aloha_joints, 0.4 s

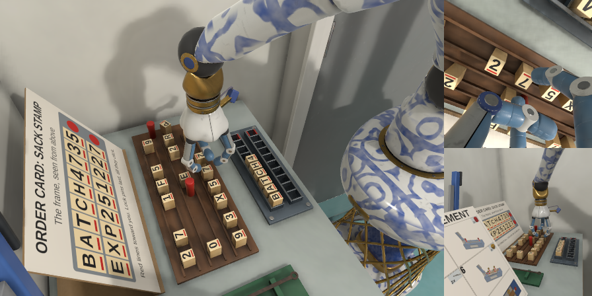R joints -14 41 -49 108 39 50 -143, 471 -179 63, 0 -1 -100, 4 100 -1, 36, tips 0 29 102, 22 12 146, -22 12 147. Torso joints 550. Base. Camera 627 233 568, -29 -62 -73, -91 42 1
[-0.236, 0.711, -0.850, 1.877, 0.688, 0.868, -2.495, 0.26, 0.000, 0.029, 0.102, 0.022, 0.012, 0.146, -0.022, 0.012, 0.147, 0.550, 0.000, 0.000, 0.000]

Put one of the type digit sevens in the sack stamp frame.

[-0.208, 0.741, -0.812, 1.884, 0.717, 0.827, -2.515, 0.26, 0.000, 0.028, 0.102, 0.022, 0.012, 0.146, -0.022, 0.012, 0.146, 0.550, 0.000, 0.000, 0.000]
